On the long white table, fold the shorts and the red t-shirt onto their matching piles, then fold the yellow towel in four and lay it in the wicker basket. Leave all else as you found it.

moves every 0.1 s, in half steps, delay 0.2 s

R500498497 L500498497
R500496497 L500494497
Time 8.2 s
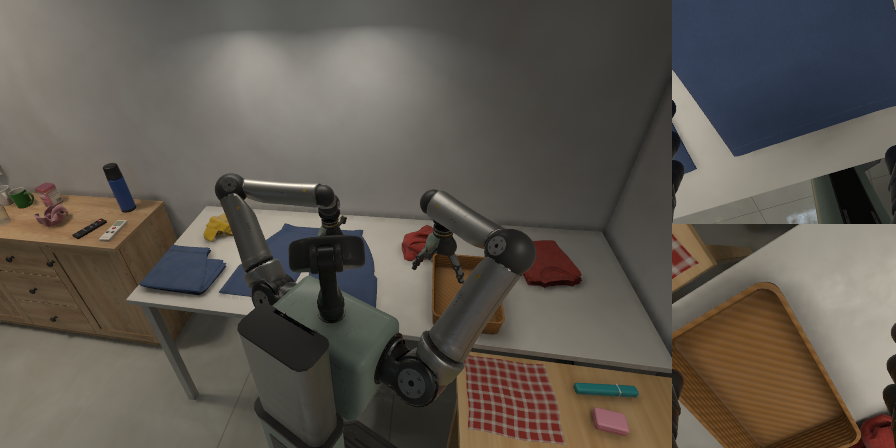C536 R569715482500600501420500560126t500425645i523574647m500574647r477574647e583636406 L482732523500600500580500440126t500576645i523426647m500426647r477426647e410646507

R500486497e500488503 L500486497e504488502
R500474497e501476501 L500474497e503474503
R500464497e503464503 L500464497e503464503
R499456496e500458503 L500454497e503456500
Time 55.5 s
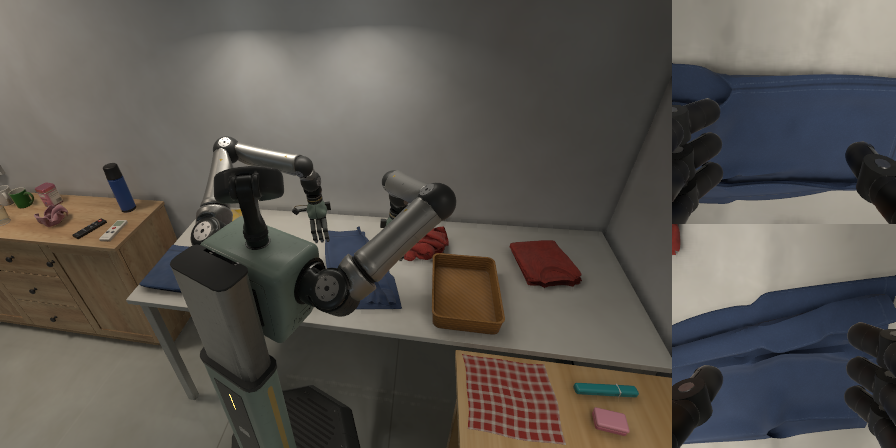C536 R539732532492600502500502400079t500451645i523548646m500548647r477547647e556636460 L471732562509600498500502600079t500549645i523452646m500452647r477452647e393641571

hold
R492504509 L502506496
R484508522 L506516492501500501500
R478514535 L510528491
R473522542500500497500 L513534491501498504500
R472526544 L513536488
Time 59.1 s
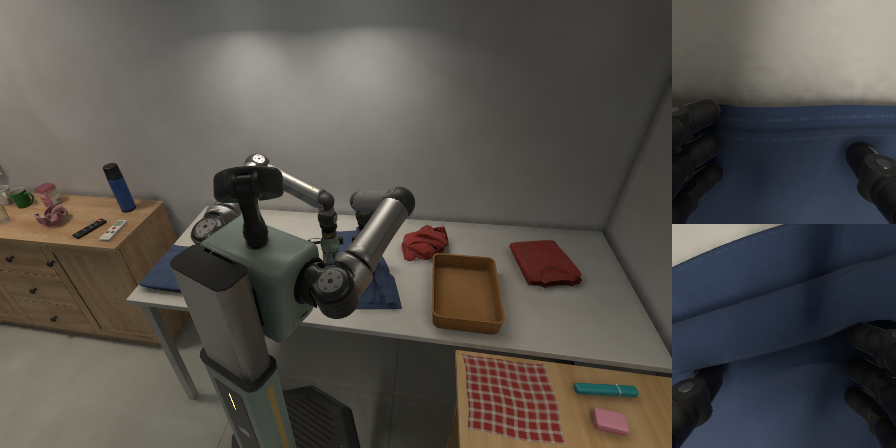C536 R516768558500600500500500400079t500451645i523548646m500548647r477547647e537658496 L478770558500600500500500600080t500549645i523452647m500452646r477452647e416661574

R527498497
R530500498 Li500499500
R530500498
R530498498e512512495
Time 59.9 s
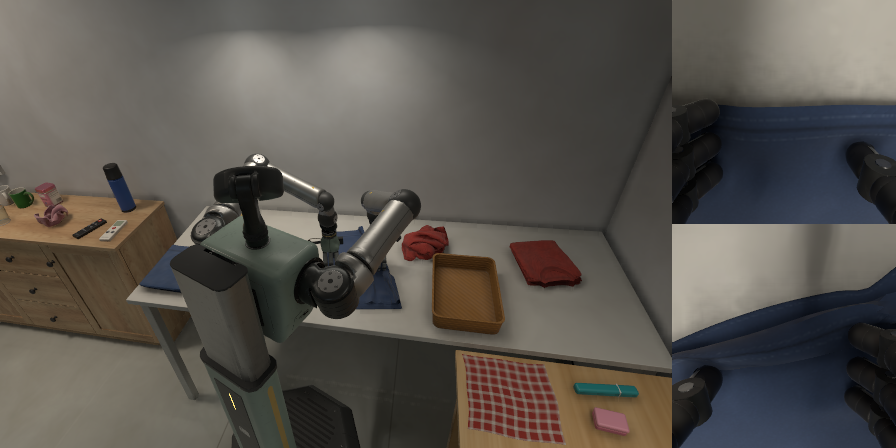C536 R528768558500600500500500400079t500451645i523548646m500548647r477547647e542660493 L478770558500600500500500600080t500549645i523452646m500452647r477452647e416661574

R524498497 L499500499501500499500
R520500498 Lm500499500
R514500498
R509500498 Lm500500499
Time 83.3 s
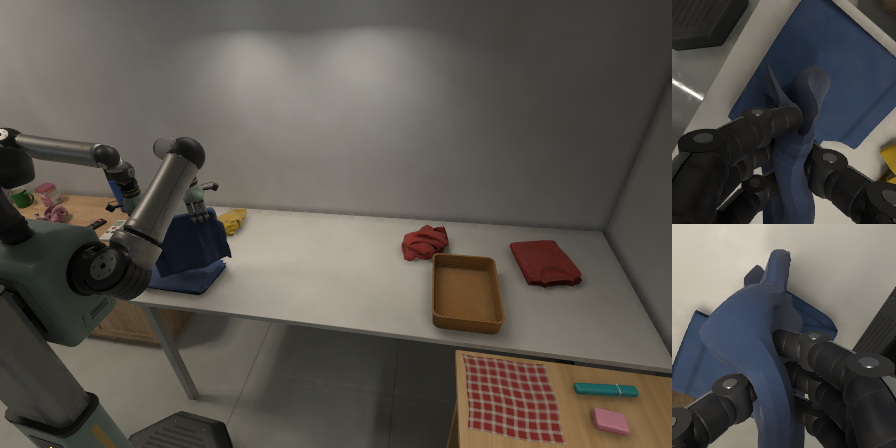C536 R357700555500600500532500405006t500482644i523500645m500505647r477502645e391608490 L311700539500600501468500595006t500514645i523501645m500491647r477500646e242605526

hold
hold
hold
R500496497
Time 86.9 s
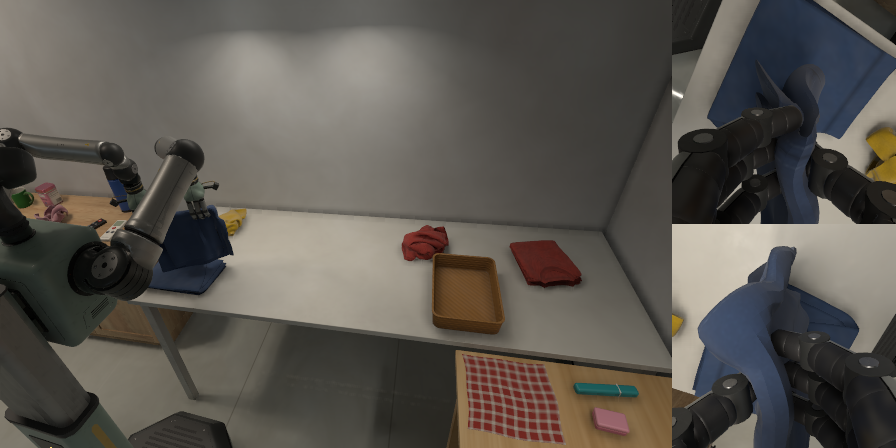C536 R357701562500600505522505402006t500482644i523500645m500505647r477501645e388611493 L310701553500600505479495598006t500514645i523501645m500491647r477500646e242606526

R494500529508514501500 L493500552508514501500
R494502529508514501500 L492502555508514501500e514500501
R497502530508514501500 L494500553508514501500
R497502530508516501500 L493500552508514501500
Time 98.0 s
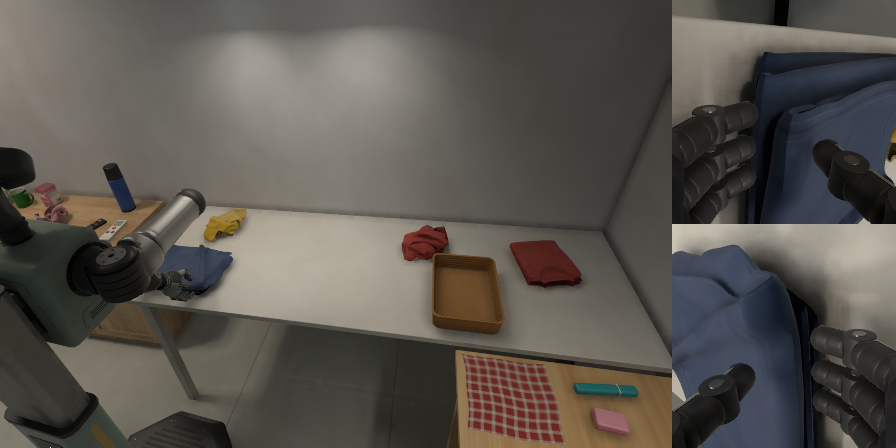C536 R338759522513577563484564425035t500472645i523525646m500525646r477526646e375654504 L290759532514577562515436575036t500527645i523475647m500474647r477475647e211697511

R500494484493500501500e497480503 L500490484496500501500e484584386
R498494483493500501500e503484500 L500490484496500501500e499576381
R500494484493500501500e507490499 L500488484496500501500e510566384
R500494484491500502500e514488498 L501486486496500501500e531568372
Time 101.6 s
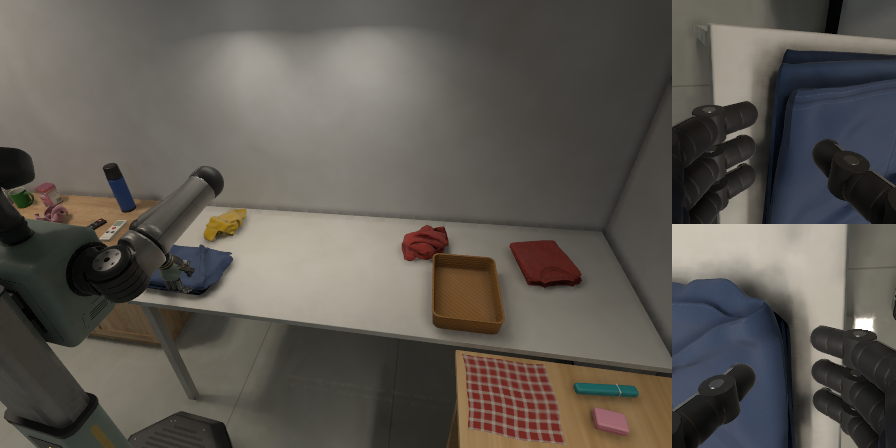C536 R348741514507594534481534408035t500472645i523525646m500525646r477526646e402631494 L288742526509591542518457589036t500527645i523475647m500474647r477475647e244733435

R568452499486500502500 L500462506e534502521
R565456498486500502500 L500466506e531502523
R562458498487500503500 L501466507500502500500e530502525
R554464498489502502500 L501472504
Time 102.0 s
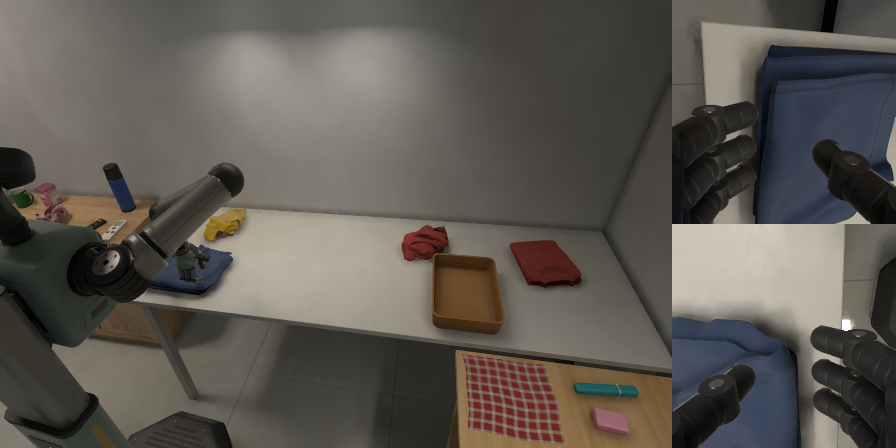C536 R363731514505597524480524405035t500472645i523525646m500525646r477526646e420623480 L289734527509590542518457589036t500527645i523475647m500474647r477475647e252734439

R541472498490502501500 L500478503
R526480499 L499486501
R510490499
hold
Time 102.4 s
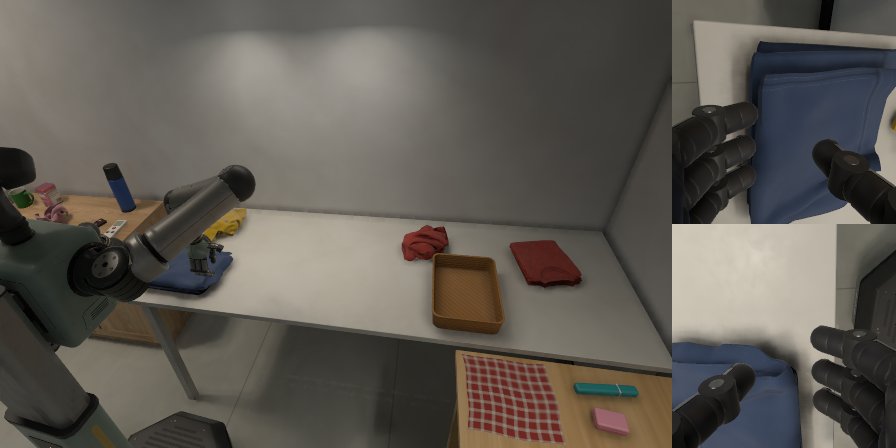C536 R372725513503598517479518404035t500472645i523525646m500525646r477526646e427620470 L289730528509591541519458589036t500527645i523475647m500474647r477475647e256734442

hold
L499498499
hold
hold
R496498498
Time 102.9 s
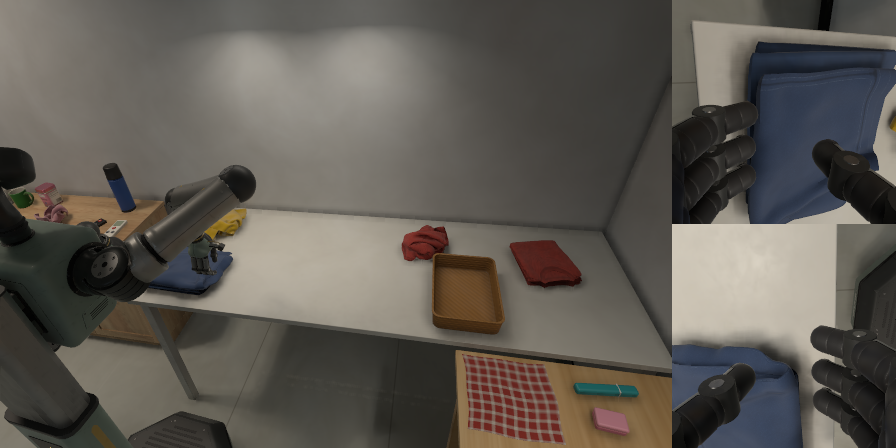C536 R373724513504598517479518404035t500472645i523525646m500525646r477526646e427620470 L289729528509591541519458589036t500527645i523475647m500474647r477475647e256734443

hold
hold
R499500499
hold
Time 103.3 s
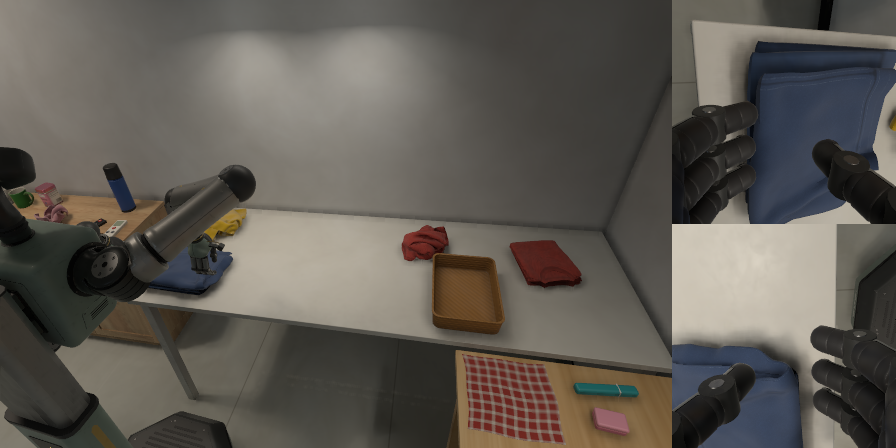C536 R372724513504598517479518404035t500472645i523525646m500525646r477526646e427620470 L289729528509591541519458589036t500527645i523475647m500474647r477475647e256734443

L500498500
L507496505501500499500
L516492512506502498500
L527488522510504496500
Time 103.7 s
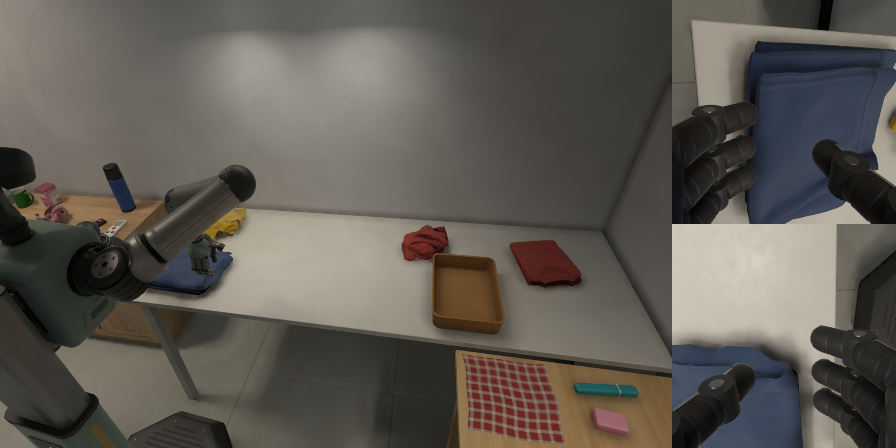C536 R372725513504598517479518404035t500472645i523525646m500525646r477526646e427620470 L290729529509590542519457588036t500527645i523475647m500474647r477475647e256734444

L539482529514506495500
L549478534516508494500
L562474536519510491500
L570470537520512490500
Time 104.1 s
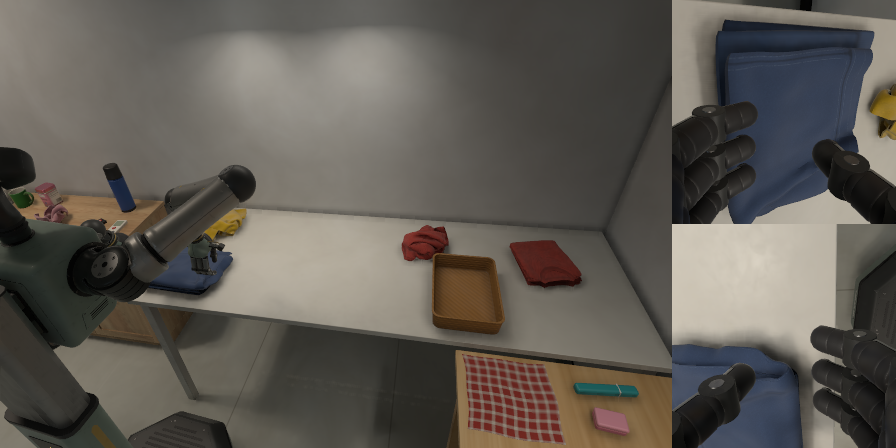C536 R372724513504598517479518404035t500472645i523525646m500525646r477526646e427620470 L298726535514586550521448583036t500527645i523475647m500474647r477475647e255735451

L577468536522516489500
L587468535522518489500
L592470531522518489500
R499498499 L595472526521520487500
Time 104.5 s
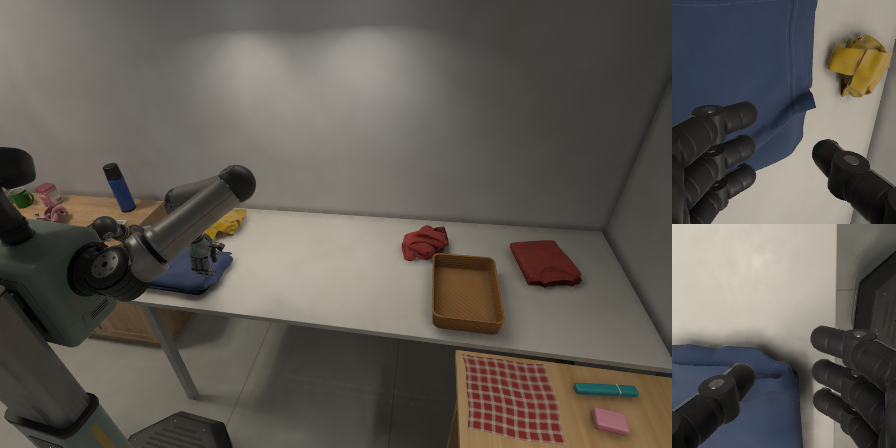C536 R372724513504598517479518404035t500472645i523525646m500525646r477526646e427620470 L316719544526575560525434571036t500527645i523475647m500474647r477475647e253734464

L598476520518524487500
L597486513516526488500
L592498507513528491500
L580510506509526495500e483458587
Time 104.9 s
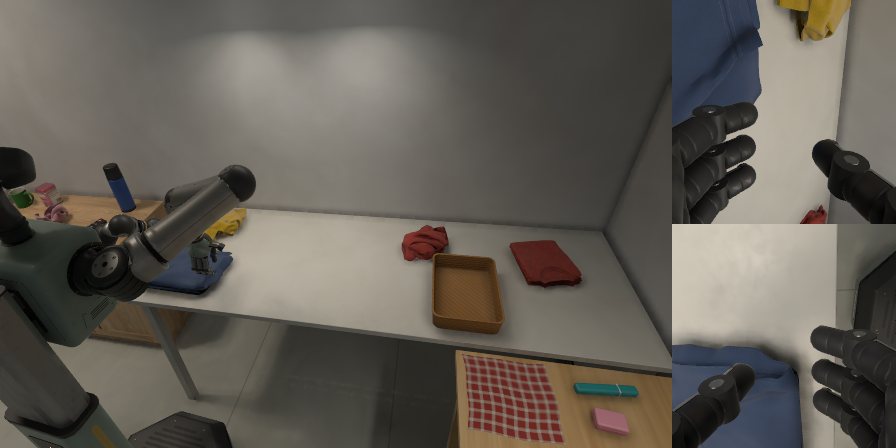C536 R373724513504598517479518404035t500472645i523525646m500525646r477526646e427620470 L338714549542564565530423557036t500527645i523475647m500474647r477475647e249728483

L569522506503526497500e484450591
L553536509499524499500e478440586
L538546509492520499500e477436579
L523548511484518500500e480430577
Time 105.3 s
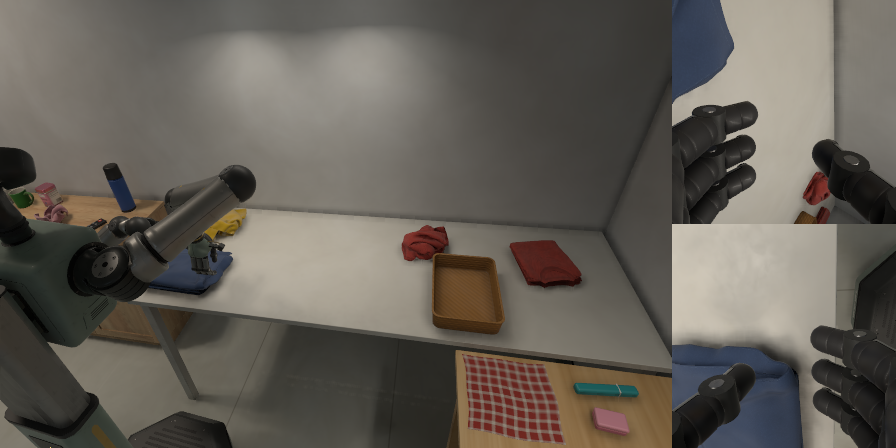C536 R373724513504598517479518404035t500472645i523525646m500525646r477526646e427620470 L354719550554561558538421548036t500527645i523475647m500474647r477475647e244717503

L512550511477514501500e484424573
L505548509472510501500e489418569
L501544504467506502500e495416563
L497542497464504505500e504416555
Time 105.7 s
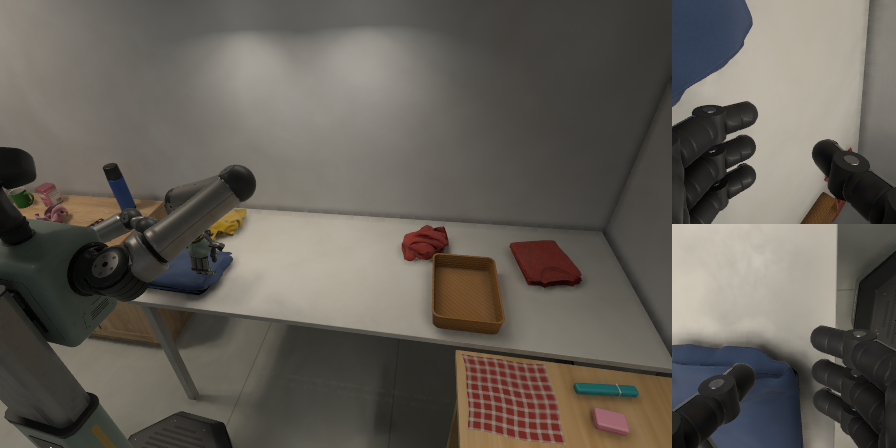C536 R372724513504598517479518404035t500472645i523525646m500525646r477526646e427620470 L358731553558569543543429555036t500527645i523475647m500474647r477475647e240701519

L493538493463502506500e512416550
L488534492464500511500e518416545
L479532494464500516500e526416538
L470528500466498519500e529414533
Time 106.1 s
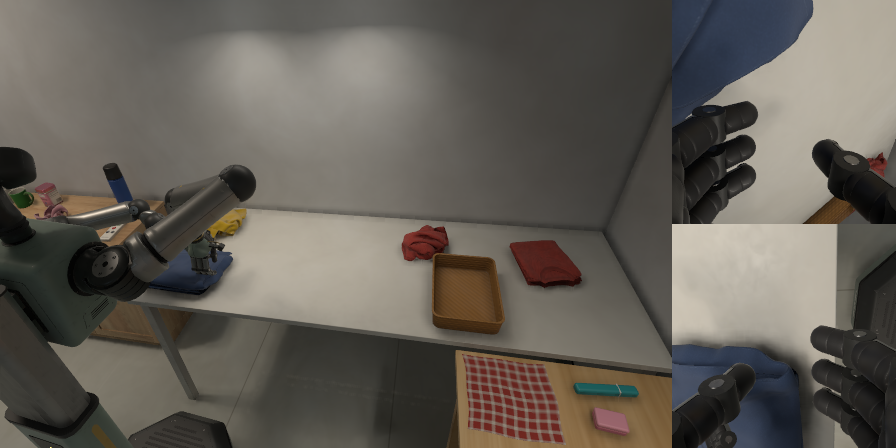C536 R372725513504598517479518404035t500472645i523525646m500525646r477526646e427620470 L356741551555581522547448571036t500527645i523475647m500474647r477475647e242683530

L461524508472494522500e529416527
L451516517476488524500e530420522
L443506526477486526500e533424516
L438496533481484524500e529426512
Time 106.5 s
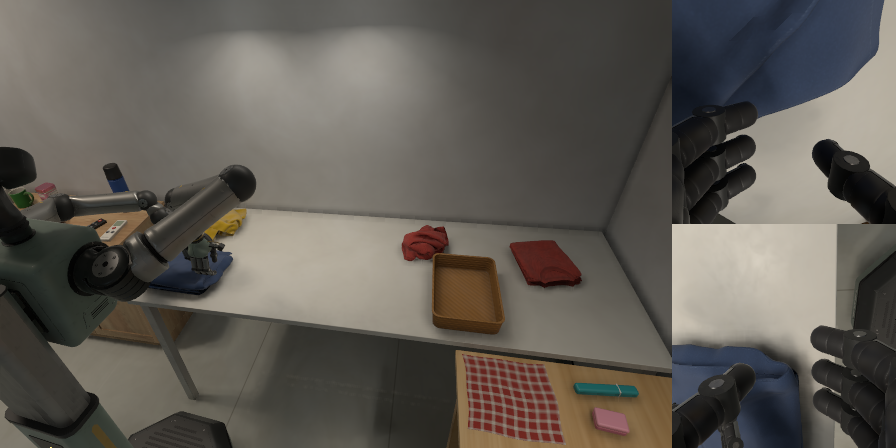C536 R373725513504598517479518404035t500472645i523525646m500525646r477526646e427620470 L348747553540591506549473583036t500527645i523475647m500474647r477475647e247665536

L438488536486482523500e529428509
L435484538489480523500e525436504
L437478540491480524500e528440499
L439474540496482522500e526444499
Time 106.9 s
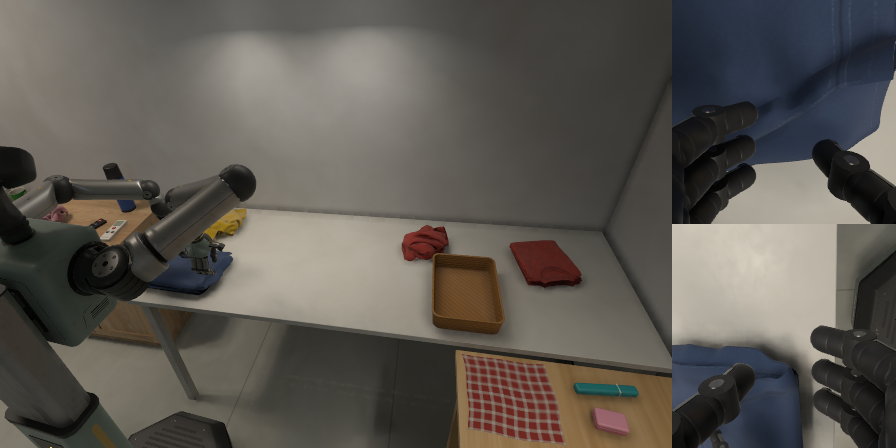C536 R372724513504598517479518404035t500472645i523525646m500525646r477526646e427620470 L334745561523597499540492591036t500527645i523475647m500474647r477475647e252649537

L445470538499484520500e526450496
L451472532499486517500e524458494
L458470531499486514500e522464494
L465474523501488513500e519472494
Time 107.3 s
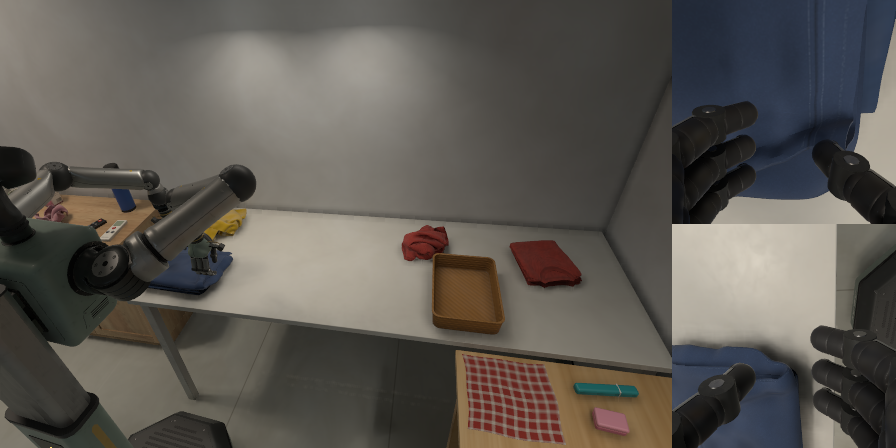C536 R372724513504598517479518404035t500472645i523525646m500525646r477526646e427620470 L321740570508600499528499596036t500527645i523475647m500474647r477475647e256638537

L471478518501492510500e517480495
L478482514501494507500e513486497
L487488509501496504500e513488497
Le509496498
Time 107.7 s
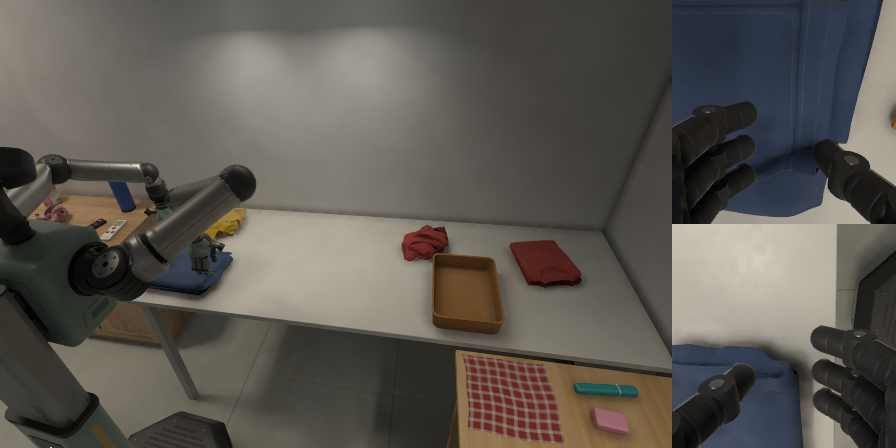C536 R372724513504598517479518404035t500472645i523525646m500525646r477526646e427620470 L315735575501600499521501598036t500527645i523475647m500474647r477475647e258632536

L497498497
hold
hold
L499498499
hold
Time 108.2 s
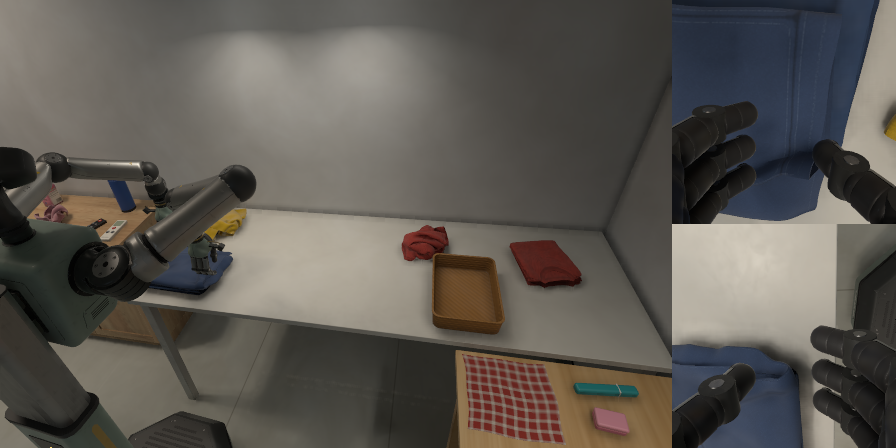C536 R372724513504598517479518404035t500472645i523525646m500525646r477526646e427620470 L314734576500600500521500598036t500527645i523475647m500474647r477475647e258631535

hold
L496498498
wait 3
L500508500
L503518503
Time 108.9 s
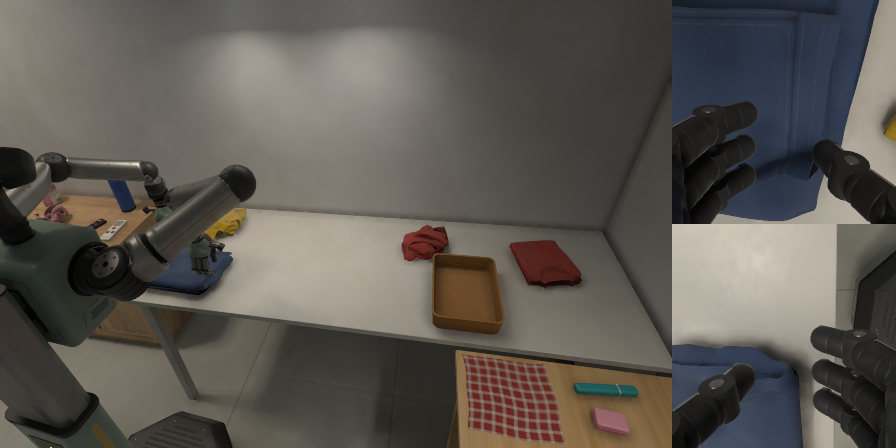C536 R372724513504598517479518404035t500472645i523525646m500525646r477526646e427620470 L314734576500600500521500598036t500527645i523475647m500474647r477475647e258631535

L504530504
L505538506
L507542507503500500500
L505542506
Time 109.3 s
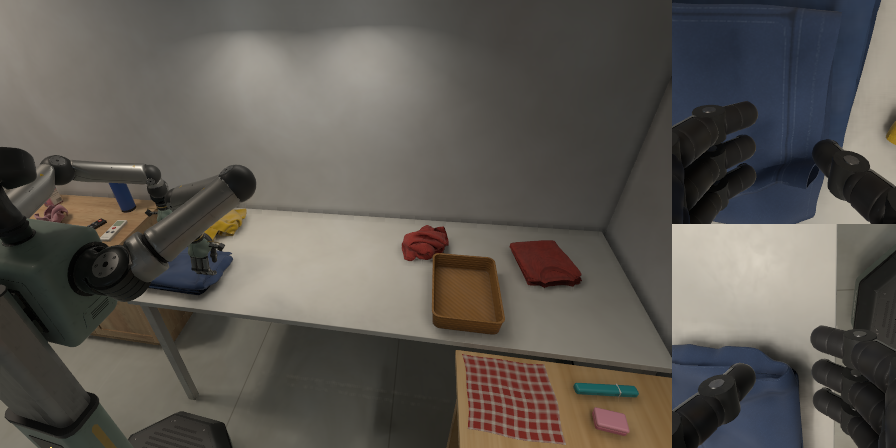C536 R372724513504598517479518404035t500472645i523525646m500525646r477526646e427620470 L315741577500600499521501598036t500527645i523475647m500474647r477475647e261636536

L505542503
L507542502
L508546501
L508546501
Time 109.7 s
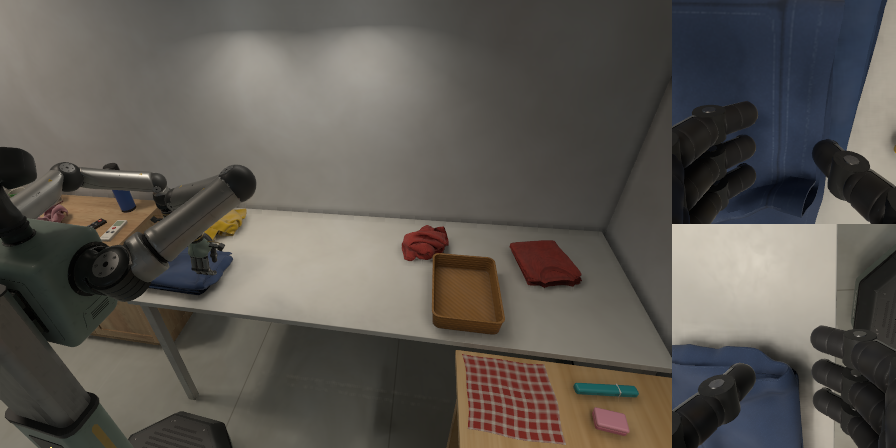C536 R372724513504598517479518404035t500472645i523525646m500525646r477526646e427620470 L317750579500600500521500598036t500527645i523475647m500474647r477475647e265643536

L513534497
L519520494
L529510490
L540506488
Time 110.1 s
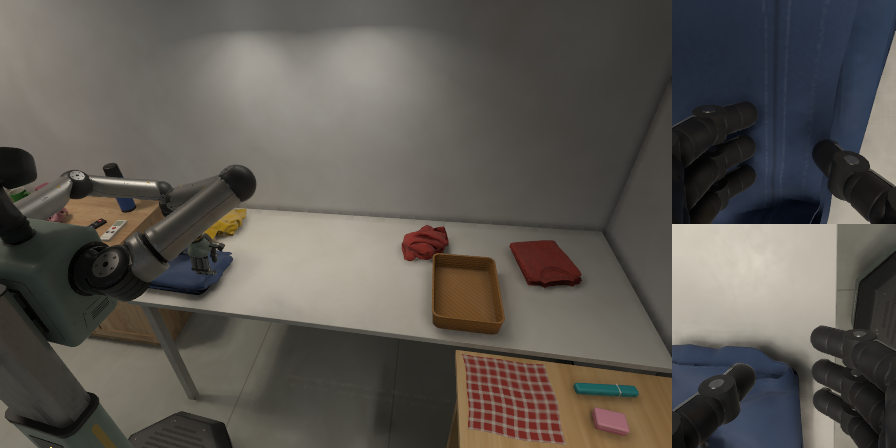C536 R372724514504598517479518404035t500472645i523525646m500525646r477526646e427620470 L321758579500600500521500598036t500527645i523475647m500474647r477475647e270649535

L546500489
L548498487
L546500486
L546500486
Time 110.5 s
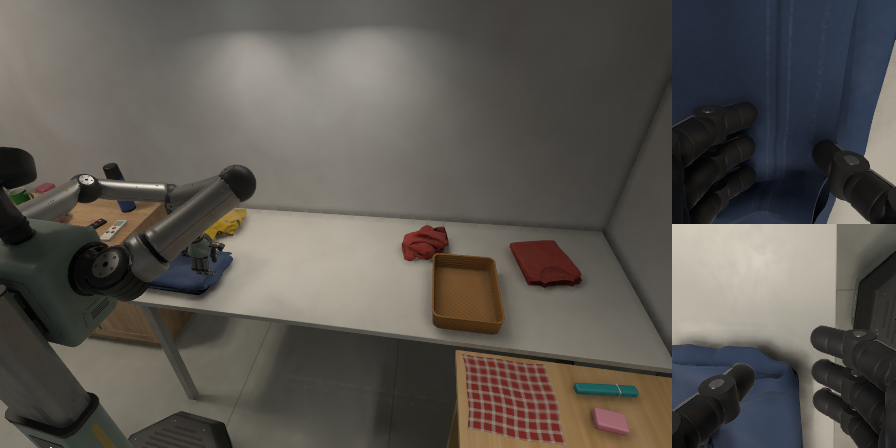C536 R373724513504598517479518404035t500472645i523525646m500525646r477526646e427620470 L330759577500600501521500598036t500527645i523475647m500474647r477475647e279652532

L548498487
L546498489
L543500489
L538500488e555534462
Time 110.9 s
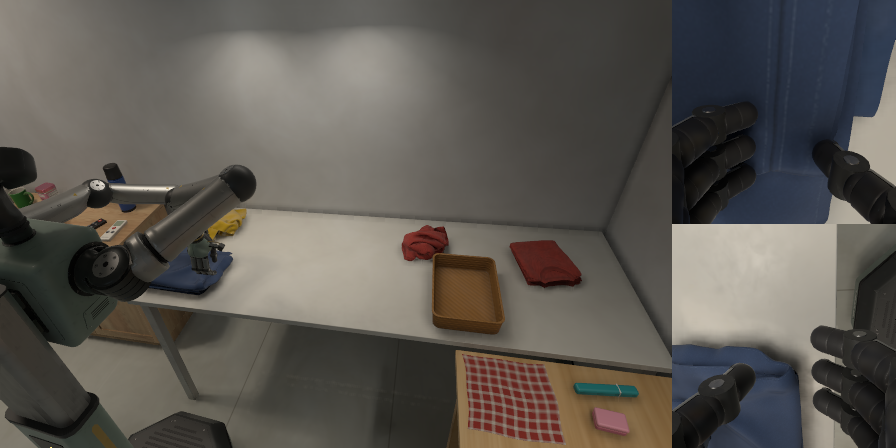C536 R373724513504598517479518404035t500472645i523525646m500525646r477526646e427620470 L341759574500600501521500598036t500527645i523475647m500474647r477475647e290655527

L529498490e547530466
L519494491
L516484491
L513478491
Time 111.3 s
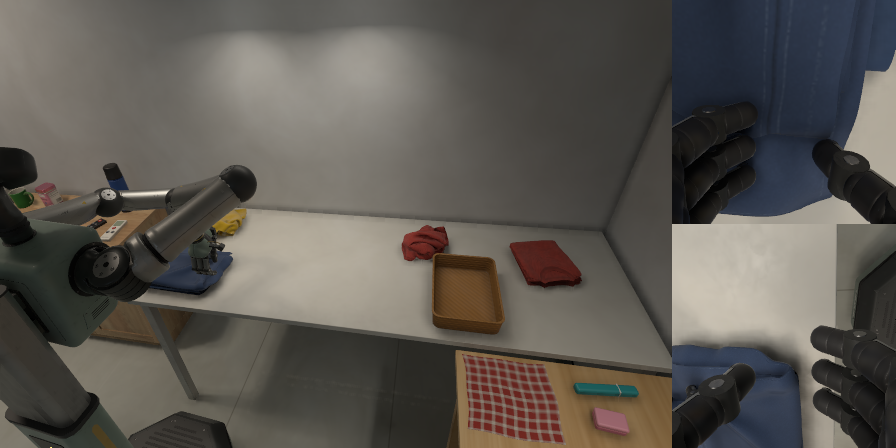C536 R373724513504598517479518404035t500472645i523525646m500525646r477526646e427620470 L349759573500600501521500598036t500527645i523475647m500474647r477475647e299660521

L510468491
L508458491
L505450490
L505444490
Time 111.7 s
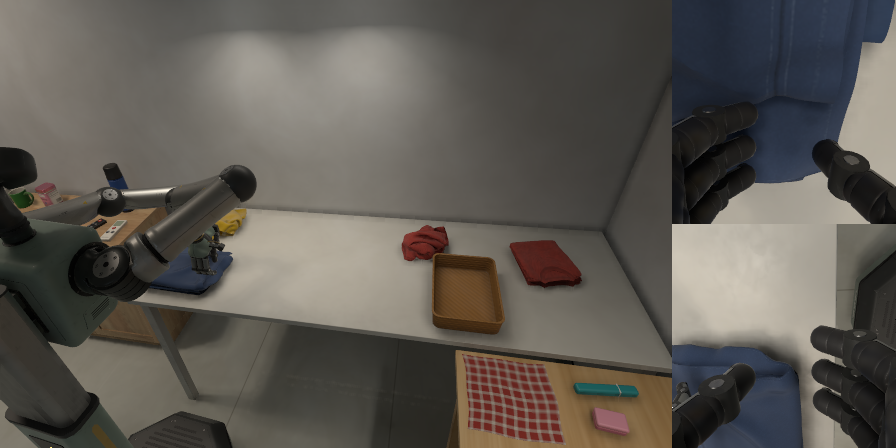C536 R373724513504598517479518404035t500472645i523525646m500525646r477526646e427620470 L352753572500600501521499598036t500527645i523475647m500474647r477475647e301656520

L501444489
L499446490
L496456493
L496466493
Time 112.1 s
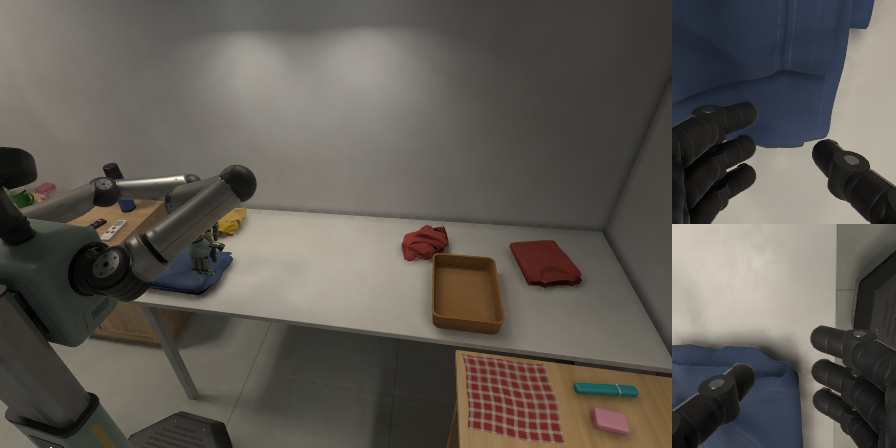C536 R373724513504598517479518404035t500472645i523525646m500525646r477526646e427620470 L354741570500600501521499598036t500527645i523475647m500474647r477475647e299647522

L496482493
L496492496
hold
hold
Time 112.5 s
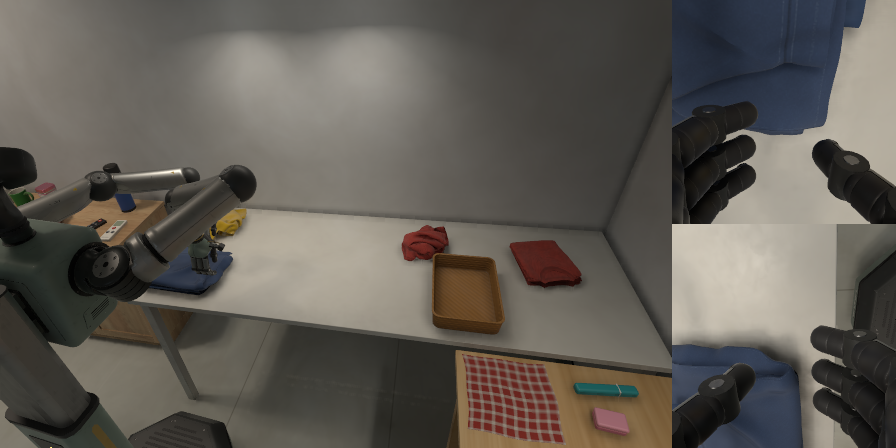C536 R373724513504598517479518404035t500472645i523525646m500525646r477526646e427620470 L354737570500600501521499598036t500527645i523475647m500474647r477475647e298644522

hold
hold
hold
L493498495
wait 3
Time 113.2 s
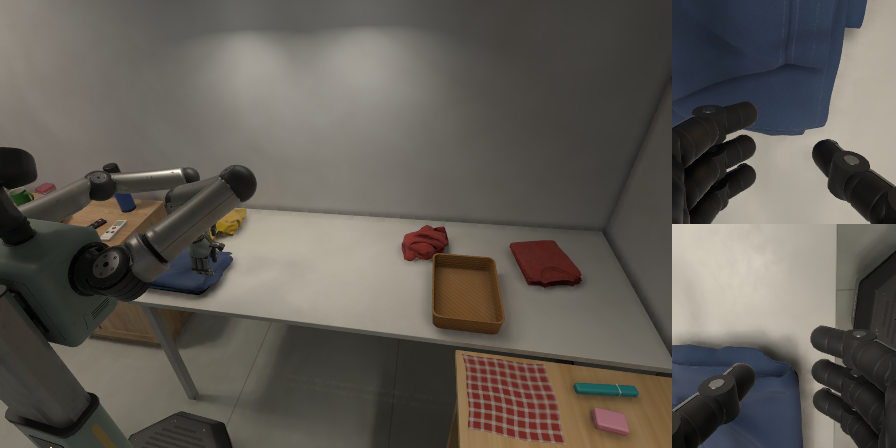C536 R373724513504598517479518404035t500472645i523525646m500525646r477526646e427620470 L354737570500600501521499598036t500527645i523475647m500474647r477475647e297644523

hold
B502495500
B504489500
B507483499
B510477498
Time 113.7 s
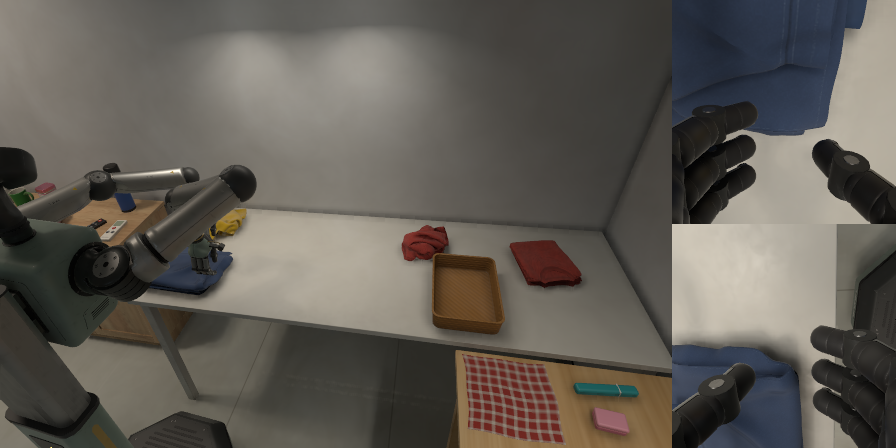C536 R373724513504598517479518404035t500472645i523525646m500525646r477526646e430620470 L354737570500600501521499598036t500527645i523475647m500474647r477475647e300644523

B512471498
B514466498
B516462498
B518457498
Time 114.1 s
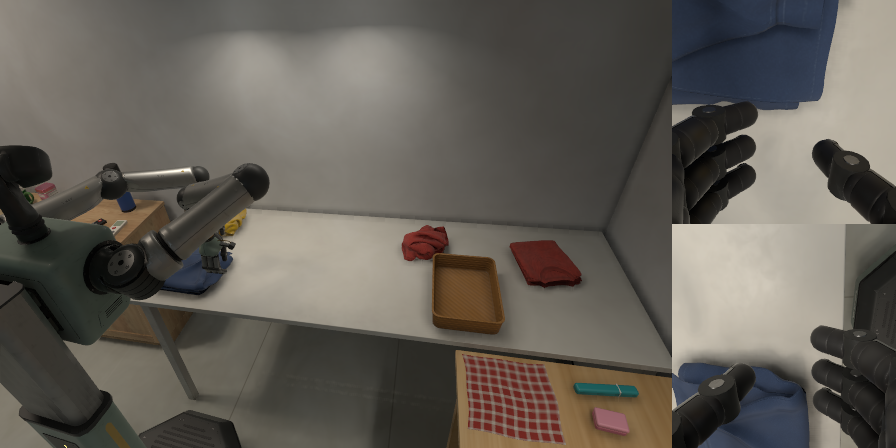C536 R386724515504598517479518404035t500472645i523525646m500525646r477526646e443620471 L367737571500600501521499598036t500527645i523475647m500474647r477475647e314644525

B520453498
B521449497
B523445496
B524442496
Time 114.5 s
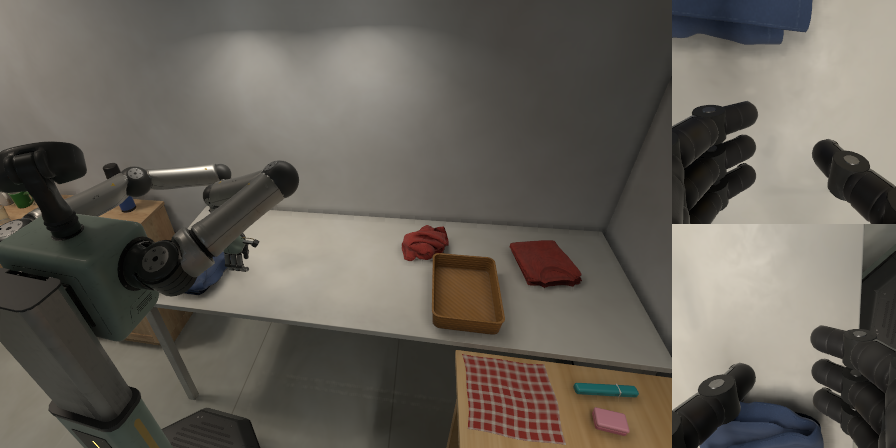C536 R407724517504598517478518404035t500472645i523525646m500525646r477526646e465620473 L389737573500600501522499598036t500527645i523475647m500474647r477475647e336644527

B525439497
B526437497
B528434496
B528433496
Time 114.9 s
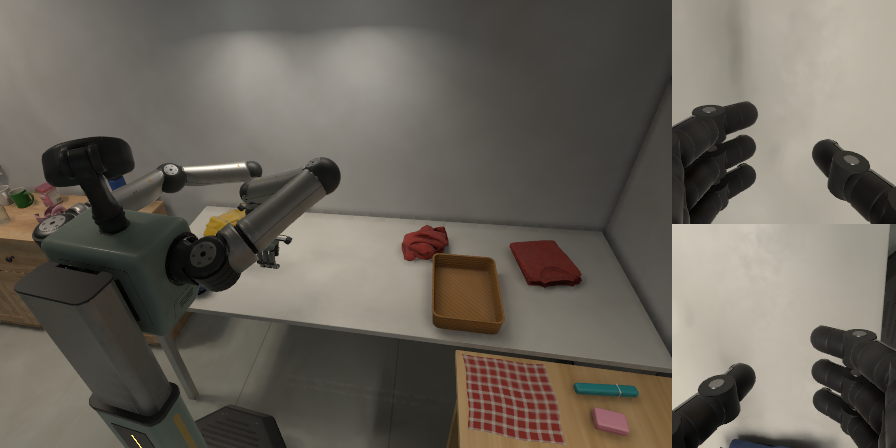C536 R437725519504598517477518404035t500472645i523525646m500525646r477526646e494620474 L419737575500600501523499597036t500527645i523475647m500474647r477475647e366644530

B528433496
B528433496
B528434496
B527433497
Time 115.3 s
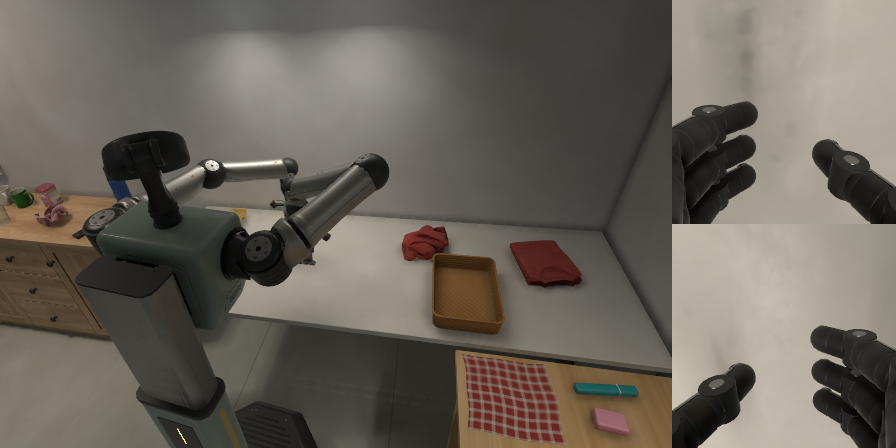C536 R470725521504598517476518405035t500472645i523525646m500525646r477526646e527620476 L453737578500600501524499597036t500527645i523475647m500474647r477475647e399644533

B527435497
B526437496
B525440496
B524442497
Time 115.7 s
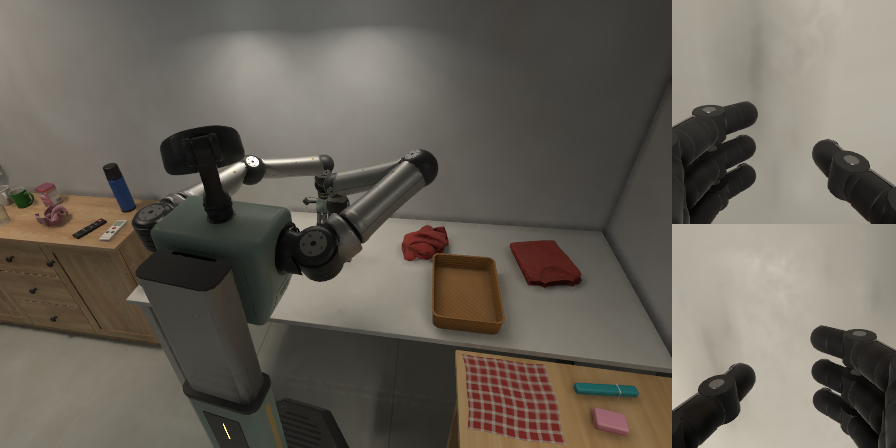C536 R502724523504598517475518405035t500472645i523525646m500525646r477526646e558620477 L485737580500600501525499597036t500527645i523475647m500474647r477475647e431644536

B523445497
B521449497
B520453497
B518458497
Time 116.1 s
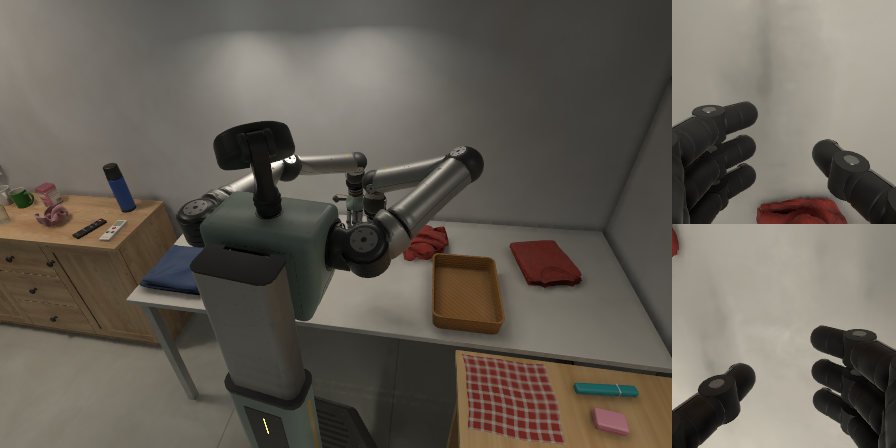C536 R530725524505598517474518405035t500472645i523525646m500525646r477526646e585620478 L514737581500600501526499596036t500527645i523475647m500474647r477475647e458644538

B516462498
B513467499
B511472498
B509479498
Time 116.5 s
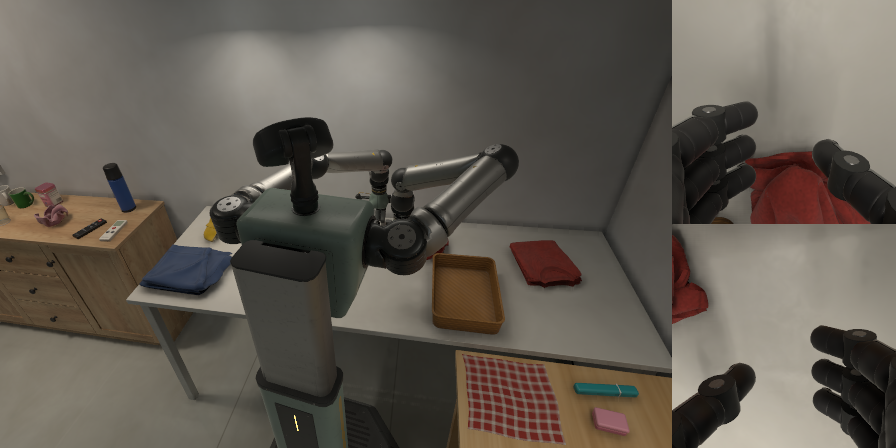C536 R550725524505598517473518405035t500472645i523525646m500525646r477526646e603620478 L535737582500600501527499596036t500527645i523475647m500474647r477475647e477644539

B507484499
B505489500
hold
hold
